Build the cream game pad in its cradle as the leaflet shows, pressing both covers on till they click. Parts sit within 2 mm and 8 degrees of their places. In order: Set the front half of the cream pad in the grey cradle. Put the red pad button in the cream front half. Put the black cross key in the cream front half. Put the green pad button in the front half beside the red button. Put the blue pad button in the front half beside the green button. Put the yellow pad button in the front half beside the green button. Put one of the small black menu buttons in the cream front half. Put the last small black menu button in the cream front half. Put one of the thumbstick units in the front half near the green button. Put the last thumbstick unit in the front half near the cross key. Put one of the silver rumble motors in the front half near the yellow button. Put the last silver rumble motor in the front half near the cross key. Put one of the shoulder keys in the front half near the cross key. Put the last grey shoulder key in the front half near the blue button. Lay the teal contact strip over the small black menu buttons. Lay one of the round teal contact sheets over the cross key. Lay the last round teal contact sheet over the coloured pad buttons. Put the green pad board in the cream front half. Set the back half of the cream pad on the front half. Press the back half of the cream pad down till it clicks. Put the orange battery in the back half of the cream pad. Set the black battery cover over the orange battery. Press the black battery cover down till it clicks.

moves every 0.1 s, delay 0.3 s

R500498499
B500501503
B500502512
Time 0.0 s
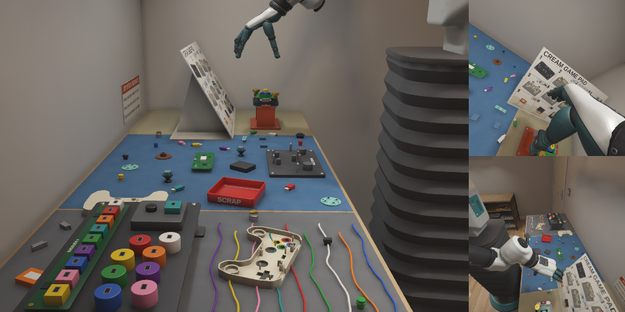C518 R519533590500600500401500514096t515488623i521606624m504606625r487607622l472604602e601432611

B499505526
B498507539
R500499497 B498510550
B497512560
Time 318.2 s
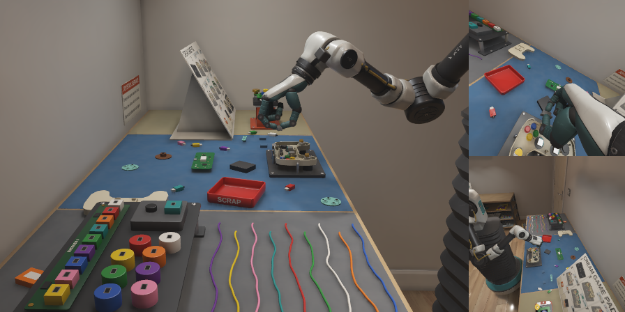C518 R527570504499598479400499502000t517535606i518556608m507544570r491540562l479540556e623557534

R499521500501506500500
R500514500500503500500
R500507500
R501503499
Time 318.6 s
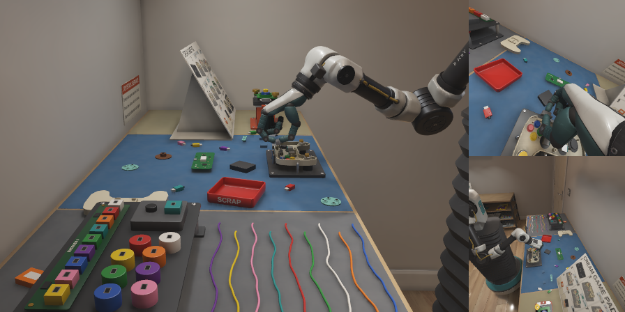C518 R527580505498598479401500512000t517535606i518556608m507544570r491540562l479540556e626562526

hold
hold
hold
R500502499492501501500
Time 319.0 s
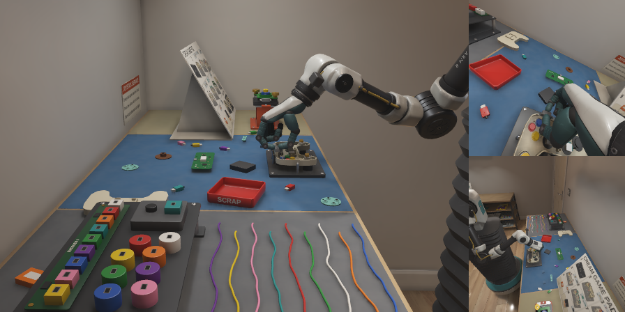C518 R527583505497598479401500514000t517535606i518556608m507544570r491540562l479540556e627564524

R501505500486502502500
R502506501488501502500
hold
R500500498
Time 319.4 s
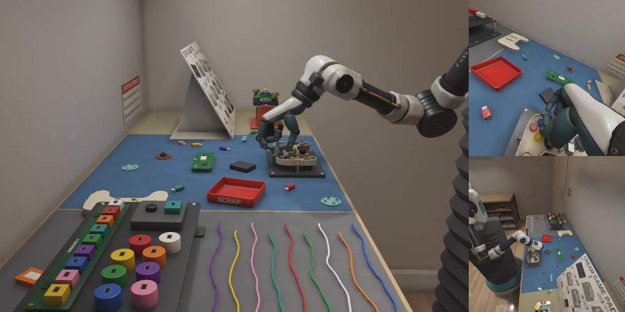C518 R527583504497597476401500514000t517535606i518556608m507544570r491540562l479540556e628564525

hold
hold
hold
hold
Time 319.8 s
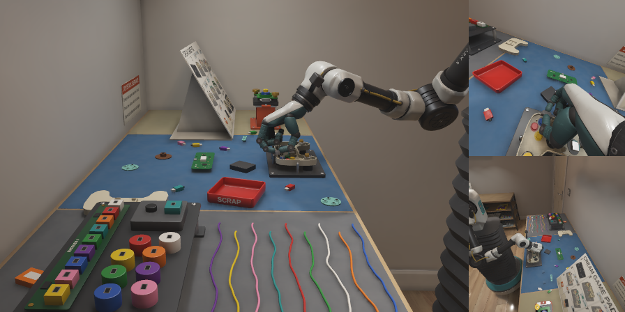C518 R527585504495594466401500515000t517535606i518556608m507544570r491540562l479540556e631561531

R501499500501502500500
R501500499502503500500
R500501498
hold
R500500500
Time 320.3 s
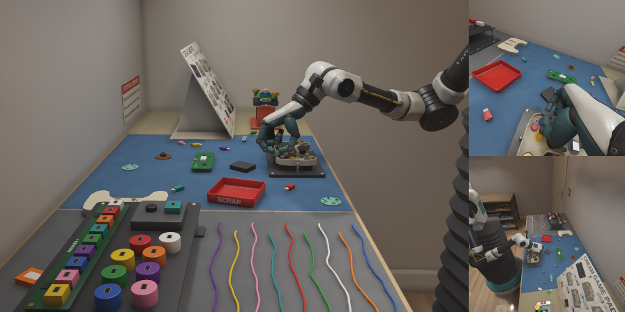C518 R527585505494594467401500516000t517535606i518556608m507544570r491540562l479540556e631561531

R501499502
R501500501502500499500
R501500499503500499500
R499500497506500499500
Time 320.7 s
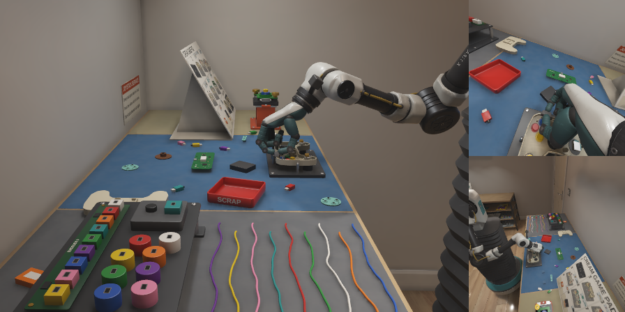C518 R527586504494595468402500518000t517535606i518556608m507544570r491540562l479540556e631562529

R499500497509500499500
R499501497508500499500
R500501498505500499500
hold
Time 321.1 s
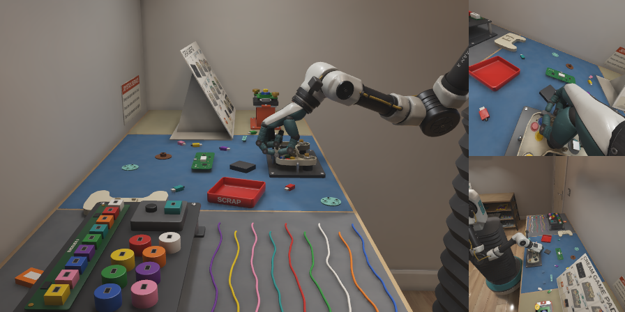C518 R527587505495596473402500518000t517535606i519556608m507544570r491540562l479540556e630563527

hold
hold
hold
hold
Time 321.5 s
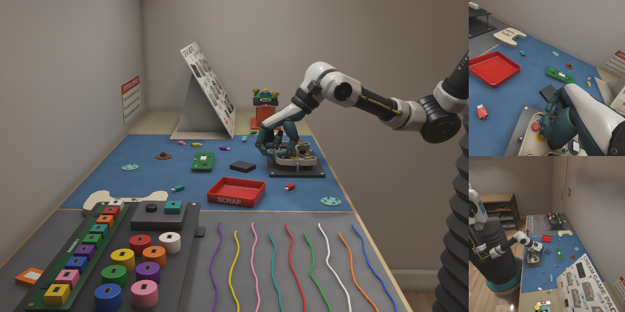C518 R526587505496598479402500518000t517535606i519556608m507544570r491540562l479540556e628566521

Rt500501500i500499499
Rt501500500i500499500
Rt500498500i500502500
Rt500497500i500503500
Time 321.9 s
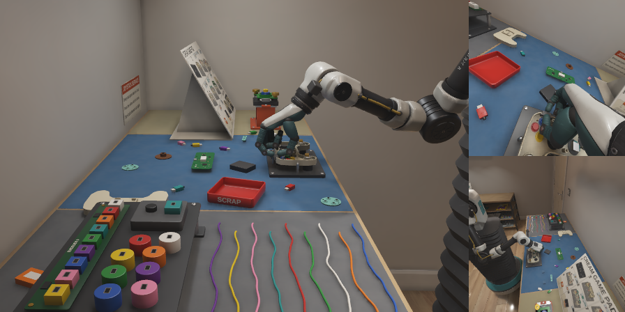C518 R526587505496598479402500518000t517535606i519556608m507544570r491540562l479540556e628566521

hold
hold
Rt500498500
hold
